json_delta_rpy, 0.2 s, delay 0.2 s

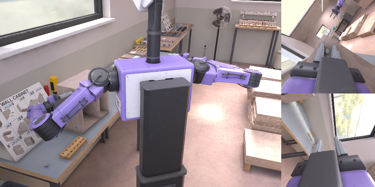R 473 -267 1189, 69 72 -1, 0 1 100, 42. L 339 373 1060, 35 -92 19, -25 -29 -93, 26. Base. Camera -975 370 1663, 87 -26 -42, -29 -96 1

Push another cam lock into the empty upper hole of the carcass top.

{"left": {"position": {"x": -7.1, "y": 7.3, "z": 2.0}, "rotation": {"roll": 0.4, "pitch": -0.4, "yaw": -0.5}, "grip": 0.30}}
